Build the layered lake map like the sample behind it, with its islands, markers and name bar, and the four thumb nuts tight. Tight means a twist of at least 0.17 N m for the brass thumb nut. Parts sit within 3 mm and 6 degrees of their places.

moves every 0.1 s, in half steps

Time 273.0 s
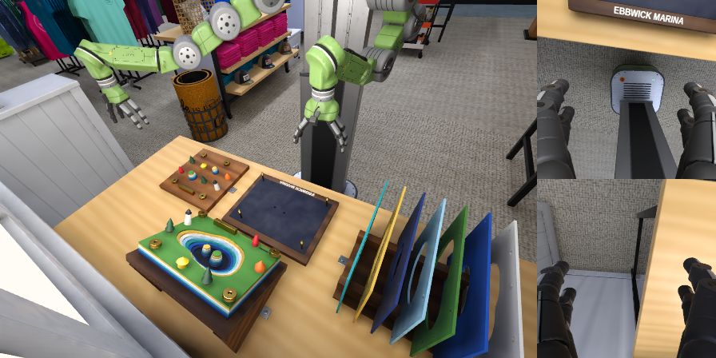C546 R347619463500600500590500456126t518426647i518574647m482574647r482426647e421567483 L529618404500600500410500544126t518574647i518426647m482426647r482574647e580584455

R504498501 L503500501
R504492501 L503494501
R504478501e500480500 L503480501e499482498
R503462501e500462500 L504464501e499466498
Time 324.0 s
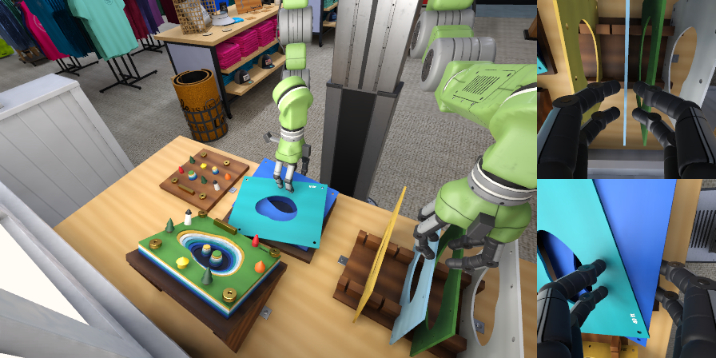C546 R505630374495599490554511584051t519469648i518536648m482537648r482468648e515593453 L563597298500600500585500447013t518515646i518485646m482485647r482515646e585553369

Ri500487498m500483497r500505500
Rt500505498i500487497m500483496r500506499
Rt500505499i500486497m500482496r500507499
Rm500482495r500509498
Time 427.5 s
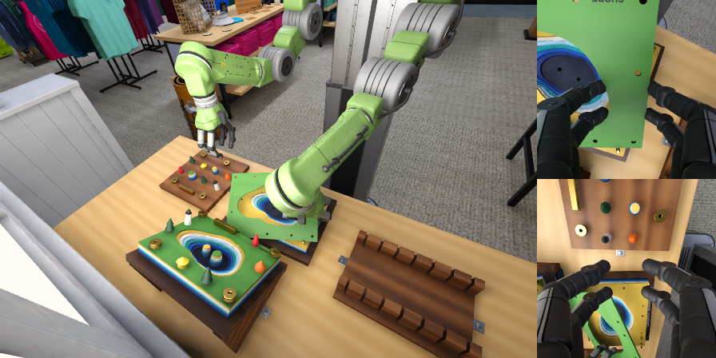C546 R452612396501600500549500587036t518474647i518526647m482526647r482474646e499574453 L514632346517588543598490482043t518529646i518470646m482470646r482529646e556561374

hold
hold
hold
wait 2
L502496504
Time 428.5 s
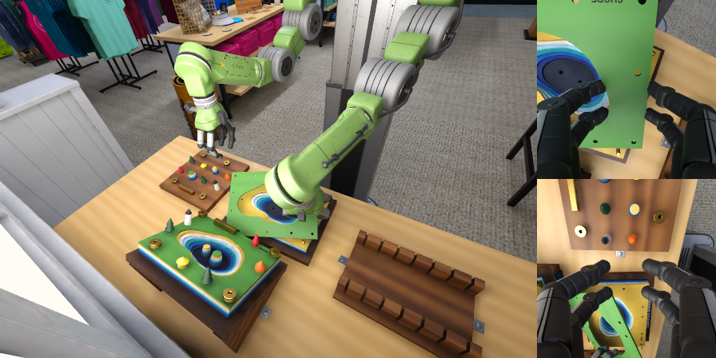C546 R452612396500600500549500587036t518474647i518526647m482526647r482474646e499574453 L514630348517588543598490482043t518529646i518470646m482470646r482529646e557562376

L504486520
L504486518
L505488515498502501500
L504492509495504502500
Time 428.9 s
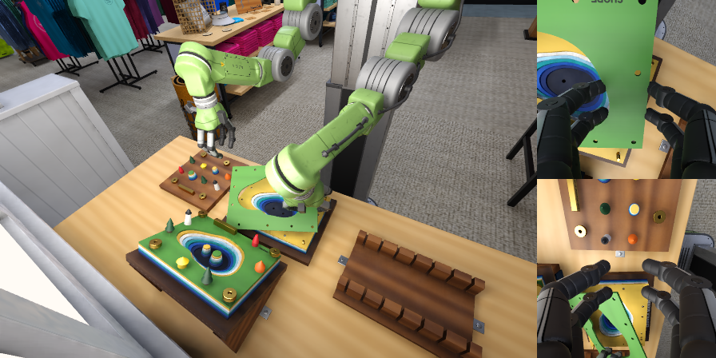C546 R452612396500600500549500587036t518474647i518526647m482526647r482474646e499574453 L514628351517589542598490482043t518529646i518470646m482470646r482529646e558563379

L503496503492508506500
L505500498489512509500
L506502493485514511500
L505502491483514512500
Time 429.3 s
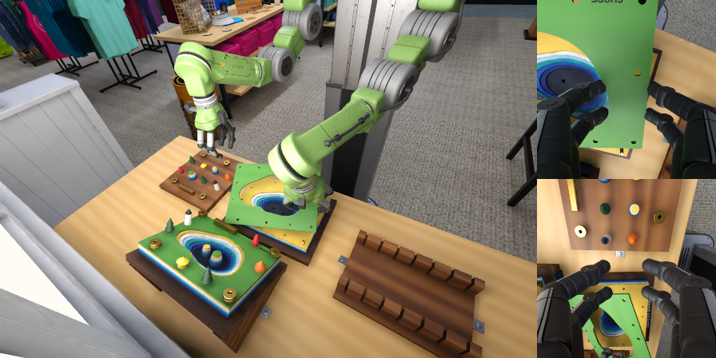C546 R452612396500600500549500587036t518474647i518526647m482526647r482474646e499574453 L515628350515593533597493475043t518529646i518470646m482470646r482529646e561566383

L503502492483514512500
L503502492483514510500
L503502492481516511500
L500500491482516513500
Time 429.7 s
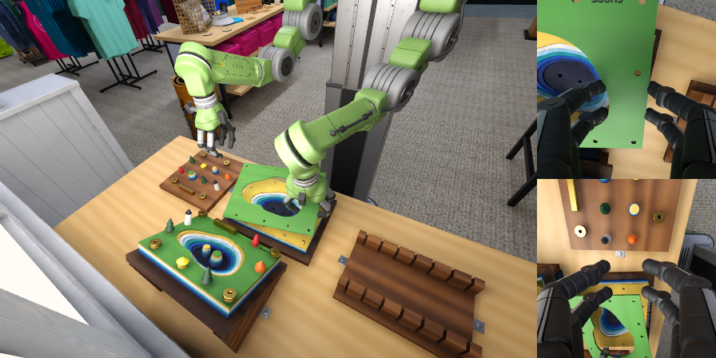C546 R452612396500600500549500587036t518474647i518526647m482526647r482474646e499574453 L515629348511598519594497465043t518529646i518470646m482470646r482529646e565571388

L501500493483514512500
L503500492483514512500
L503502492483514512500
L502500495484512509500
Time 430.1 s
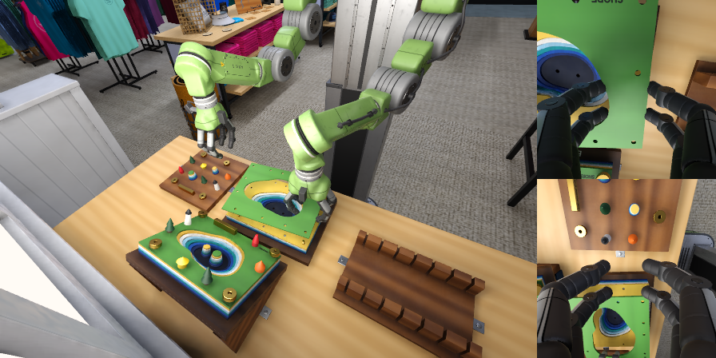C546 R452612396500600500549500587036t518474647i518526647m482526647r482474646e499574453 L515629345503600506589499455043t518529646i518470646m482470646r482529646e570575393

L501500497488508508500
L501504497494506505500
L502510499
L503514501
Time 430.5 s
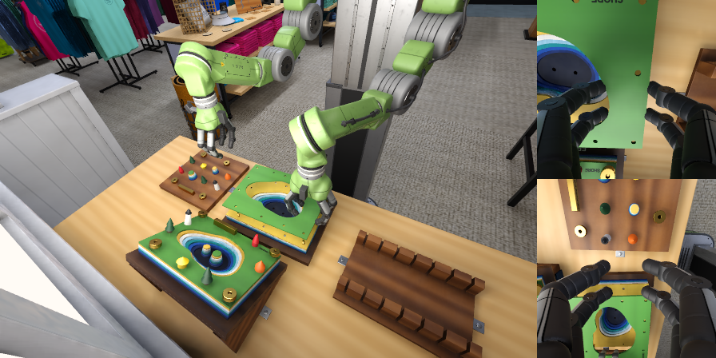C546 R452612396500600500549500587036t518474647i518526647m482526647r482474646e499574453 L515631345500600500587500451043t518529646i518470646m482470646r482529646e572578395

L503514501
L503514501
L501514502
L501512502
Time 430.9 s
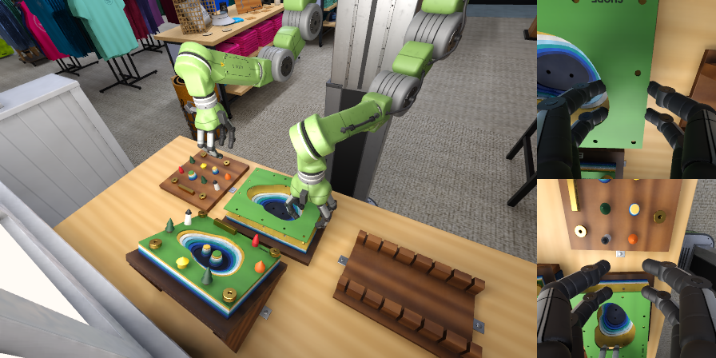C546 R452612396500600500549500587036t518474647i518526647m482526647r482474646e499574453 L515634345500600500587500451043t518529646i518470646m482470646r482529646e572579396

L503510501
L503506501
L501502502
hold
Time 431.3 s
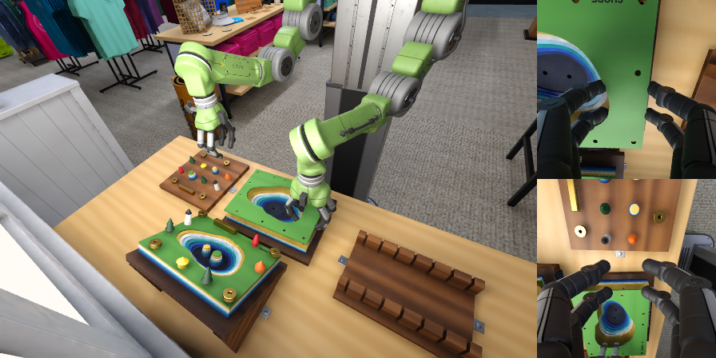C546 R452612396500600500549500587036t518474647i518526647m482526647r482474646e499574453 L515636345500600500587500451043t518529646i518470646m482470646r482529646e572579396

hold
L503498501
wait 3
L503500501
L503502501501500502500
L503504501
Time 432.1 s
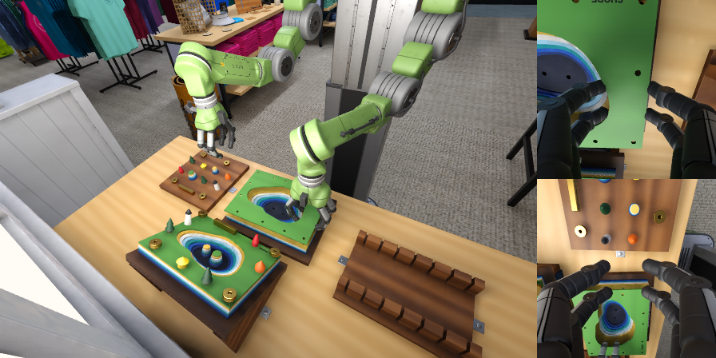C546 R452612396500600500549500587036t518474647i518526647m482526647r482474646e499574453 L515637345500600500587500451043t518529646i518470646m482470646r482529646e572579396

L503504501501502502500
L503504501
hold
L501502502
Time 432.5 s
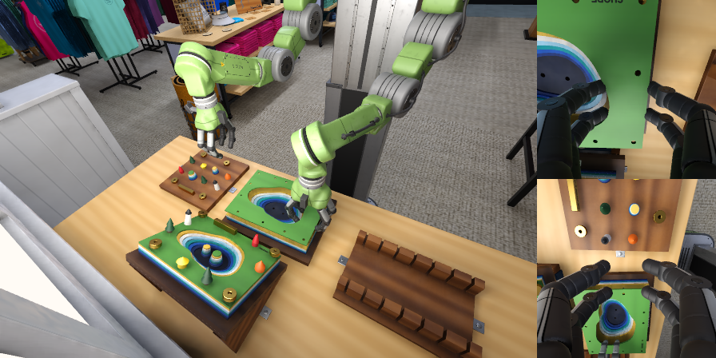C546 R452612396500600500549500587036t518474647i518526647m482526647r482474646e499574453 L515638345500600501587501450043t518529646i518470646m482470646r482529646e573580396

L501504502
L501506502
L503504501
L503502501
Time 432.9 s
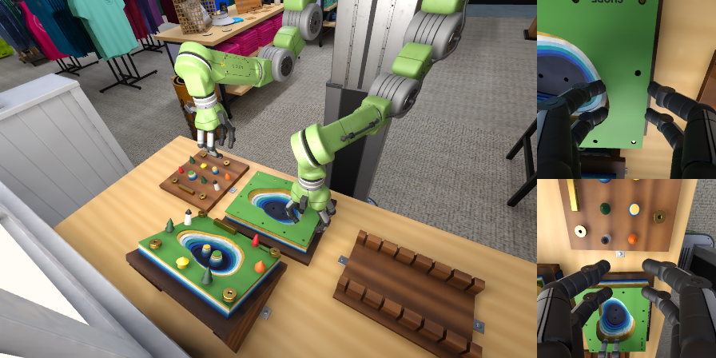C546 R452612396500600500549500587036t518474647i518526647m482526647r482474646e499574453 L515639345500600501587501450043t518529646i518470646m482470646r482529646e573580396

hold
hold
Lt500477493i500534487
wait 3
L501500502
L501502502501500502500
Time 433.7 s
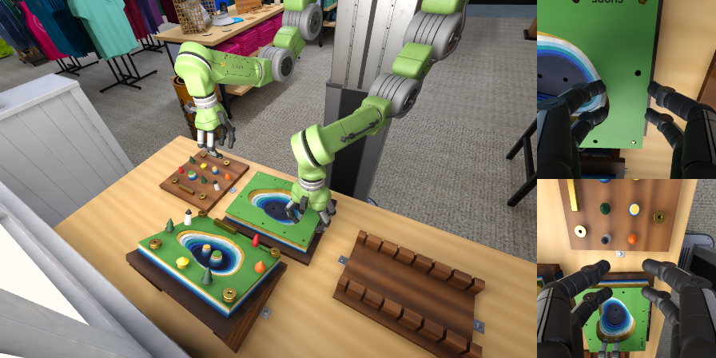C546 R452612396500600500549500587036t518474647i518526647m482526647r482474646e499574453 L515639345499600501587501450043t518529646i518470646m482470646r482529646e573580396

L501504502
L502502499
L502502499t500482495i500526492m500526492r500474492
L503500501t500494499i500509498m500509498r500491498
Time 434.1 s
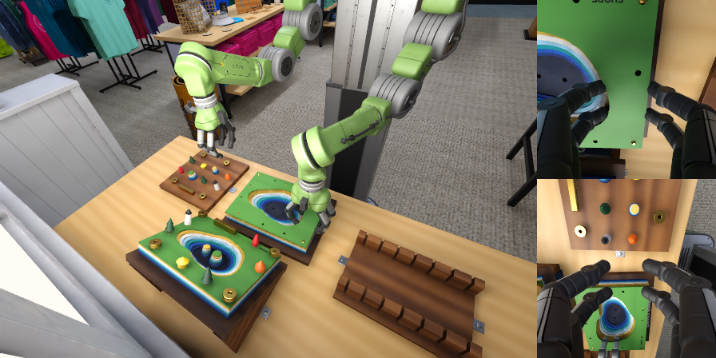C546 R452612396500600500549500587036t518474647i518526647m482526647r482474646e499574453 L514640344499600501587501450043t518529646i518470646m482470646r482530646e573580396

Lt500501500i500499500m500499500r500501500
Lt500501500i500499500m500499500r500501500
Lt500501500i500499500m500499500r500501500
Lt500502500i500498500m500498500r500501500
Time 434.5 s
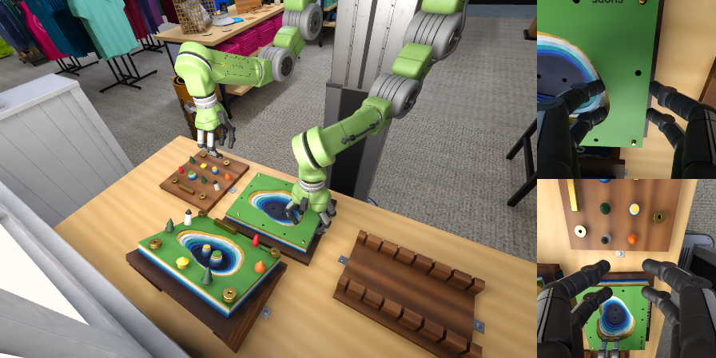C546 R452612396500600500549500587036t518474647i518526647m482526647r482474646e499574453 L515640344499600501587501450048t518532647i518468646m482468646r482532646e573580396

Lt500504500i500496500m500496500r500503500
Li500496500m500495500r500504500
Li500498500r500502500
hold
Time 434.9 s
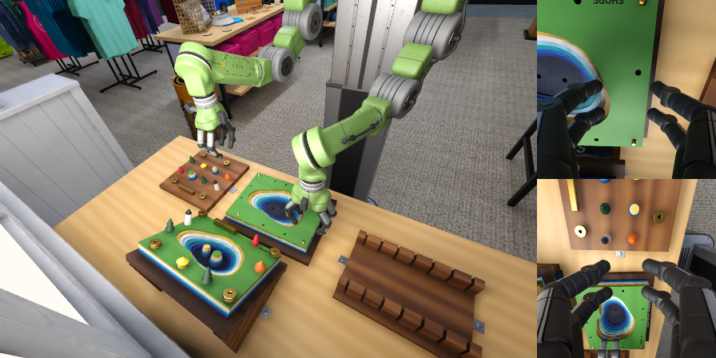C546 R452612396500600500549500587036t518474647i518526647m482526647r482474646e499574453 L515640344499600501587502450055t518535647i518464646m482465646r482535646e573580396

Lm500498500
Lm500499500
Lm500501500
Lr500501500
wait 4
L501498502
L499498503
L497498503
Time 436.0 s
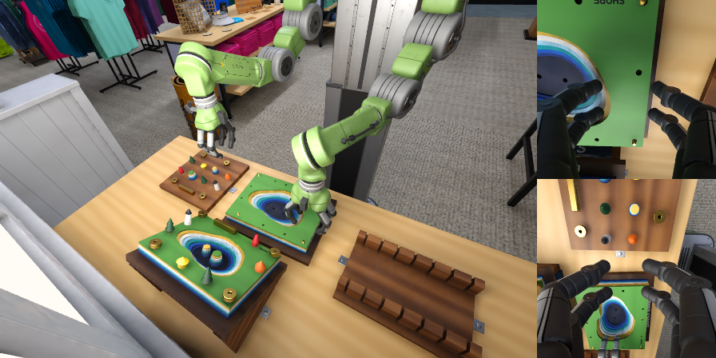C546 R452612396500600500549500587036t518474647i518526647m482526647r482474646e499574453 L514640345499600501587502450055t518536647i518464646m482464646r482536646e573580396

hold
L499498503
hold
hold
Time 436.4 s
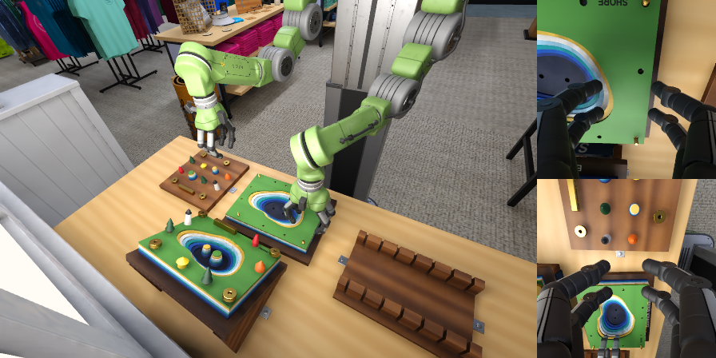C546 R452612396500600500549500587036t518474647i518526647m482526647r482474646e499574453 L514640345499600501587501450055t518536647i518464646m482464646r482536646e572580396

L499500503
hold
L502498504
L502498504
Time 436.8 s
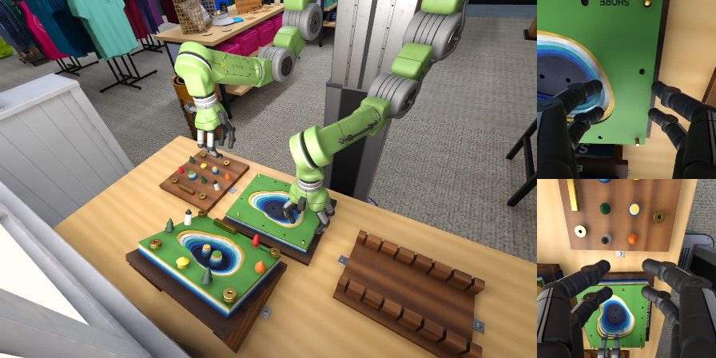C546 R452612396500600500549500587036t518474647i518526647m482526647r482474646e499574453 L513640345499600501587501450055t518536647i518464646m482464646r482536646e572580396

hold
hold
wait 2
R499500498500502500500 L503488501
R495500494500506500500 L503478501
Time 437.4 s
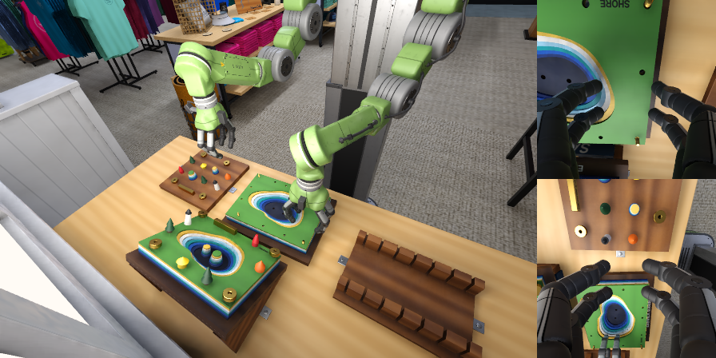C546 R451612396500600500550500587036t518474647i518526647m482526647r482474646e499574452 L513639345499600501587502450055t518536647i518464646m482464646r482536646e572580396

R484500483500516500500e485494481 L502466499
R474502472500526500500e475492469 L503460501t500497500i500503500m500503500r500498500
R466504463500536500500e468496462 L510462509502508499500t500492500i500508500m500508500r500492500
R462504460501542502500e464498459 L523470518501518497500t500488500i500512500m500512500r500488500
